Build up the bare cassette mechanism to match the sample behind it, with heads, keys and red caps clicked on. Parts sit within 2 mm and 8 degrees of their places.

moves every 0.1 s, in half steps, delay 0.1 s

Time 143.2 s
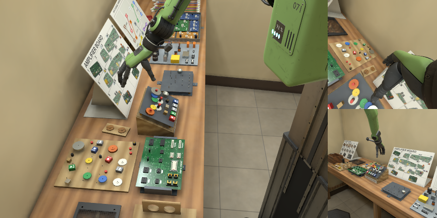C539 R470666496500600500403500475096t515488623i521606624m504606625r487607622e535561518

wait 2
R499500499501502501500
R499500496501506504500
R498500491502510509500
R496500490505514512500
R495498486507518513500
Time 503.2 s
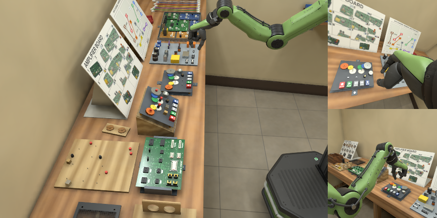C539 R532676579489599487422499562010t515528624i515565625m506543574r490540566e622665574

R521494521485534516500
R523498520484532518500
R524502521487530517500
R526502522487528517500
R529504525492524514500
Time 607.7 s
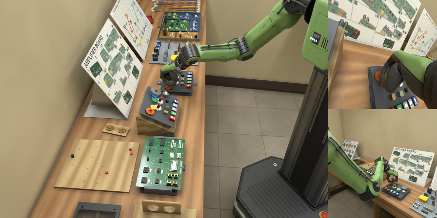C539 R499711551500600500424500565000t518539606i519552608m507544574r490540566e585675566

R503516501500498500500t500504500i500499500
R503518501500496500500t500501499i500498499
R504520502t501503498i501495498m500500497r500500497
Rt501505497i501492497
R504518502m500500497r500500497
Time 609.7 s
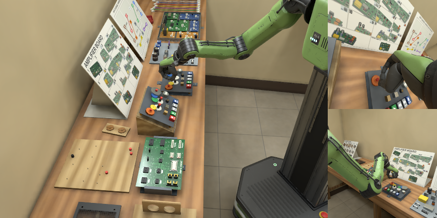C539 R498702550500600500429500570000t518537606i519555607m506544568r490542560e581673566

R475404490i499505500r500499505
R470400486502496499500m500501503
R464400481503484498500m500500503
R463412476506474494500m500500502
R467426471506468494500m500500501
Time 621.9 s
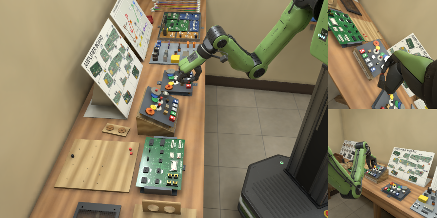C539 R519682515495598517403500475000t518535606i519555608m507544568r490542559e591681540

R492504496
hold
hold
hold
hold
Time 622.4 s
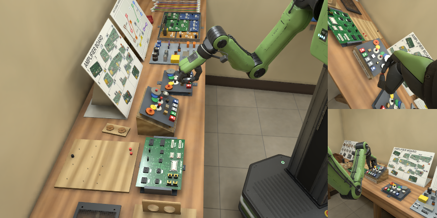C539 R519682515496598517403500475000t518535606i519555608m507544568r490542559e592681541

hold
hold
hold
hold
R497498512500506500500 B500500500
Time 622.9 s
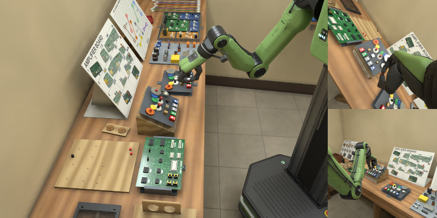C539 R519682515496598517403500475000t518535606i519555608m507544568r490542559e592681541

R491498529500514500500
R486498545500522500500
R484498556500528500500
R481498566500534500500
R481500571500536500500
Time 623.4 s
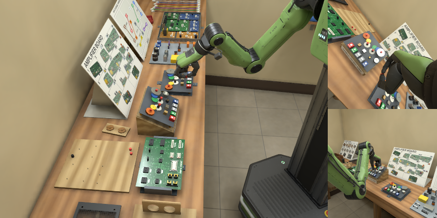C539 R516682525499599517400500492000t518535606i519555608m507544568r490542559e590680547

R480506574500536500500
R480512577500538500500
R479522580500538500500
R479532580500536500500
R480550577500532500500
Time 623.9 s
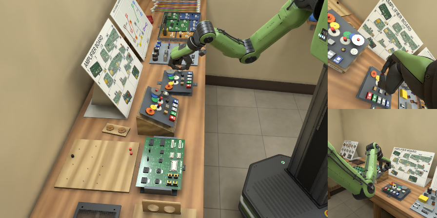C539 R511685544505599516403500525000t518535606i519555608m507544568r490542559e588675560

R481562571501526502500
R485564558501518502500
R491558542500510500500
R495546524t501503499r500500501
R498532514
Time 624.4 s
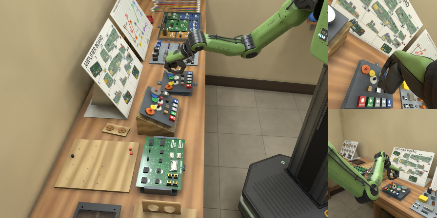C539 R507701559508598516409501542000t518535606i519555608m507544568r490542560e592674569

R499516508
hold
R500500500t500502499
hold
hold
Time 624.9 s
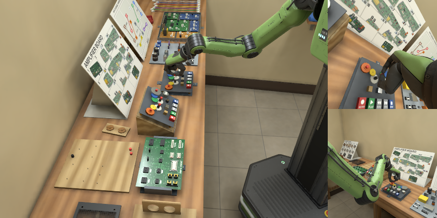C539 R507703560507598516409500542000t518535606i519555608m507544568r490542560e592674569

hold
R504510502
R505520504500498500500
R504526505500496500500
R501522502
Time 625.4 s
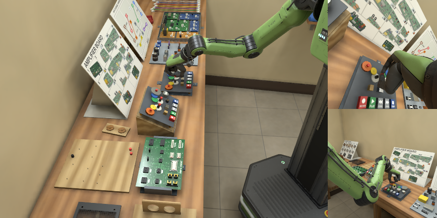C539 R507707560507598516409500540000t518535606i519555608m507544568r490542560e594674570

R500514500500498500500
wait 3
R500500500
R500502500
R498506501
R498508501500498500500
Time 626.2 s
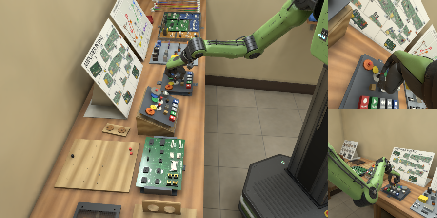C539 R507709560507598516408500540000t518535606i519555608m507544568r490542560e595675570

R500508500
hold
R500502500
hold
hold
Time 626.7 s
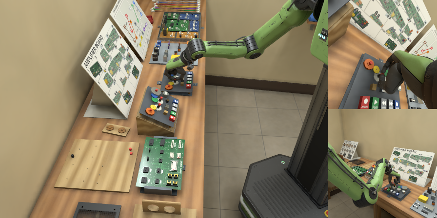C539 R507710561507598516408500539000t518535606i519555608m507544568r490542560e595675570

hold
Rt500501500i500499500
Rt500499500i500499500
Rt500498500i500502500
Rt500497500i500503500
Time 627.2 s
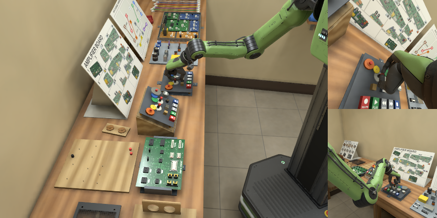C539 R507710561507598516408500539000t518534607i519556608m507544568r490542560e595675570

Rt500496500i500504499
Rt500498500i499505500m500500501r500500501
Rt500500499m500500504r500499503
Rt500501500m500500505r500499504
Rr500499504
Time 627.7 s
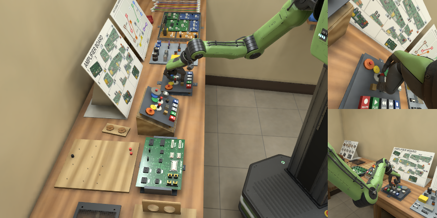C539 R507710561507598516408500539007t518531606i518561608m507543569r490542561e595675570

R500498500m500500503
R500494500
R500490500500502500500r500500501
R500488500t500505500i501495500
R502488499500502500500
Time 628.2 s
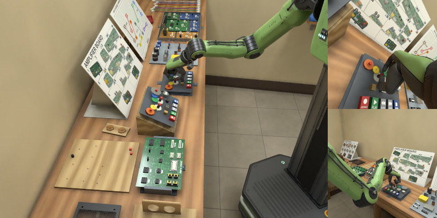C539 R507709561507598516408500539006t518531607i518562608m507543574r490541565e595675570

R503492500500502500500i500495500
R502498499t500502500i500495500
R500504500i500495500
R500506500t500501500i501495500
R500506500500498500500t500502500
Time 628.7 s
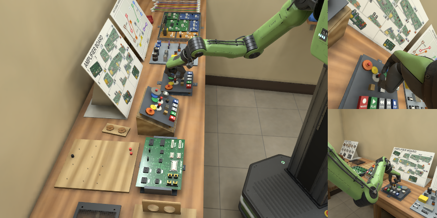C539 R507708561507598516409500540000t518537607i519554608m507543574r490541566e594675570

R502510499t500503500
R502512499500498500500t500504500
R503514500500498500500t500505500
R504516502t500500499i500499499
R504518502502498499500t500503498i500496498m500500499r500500499
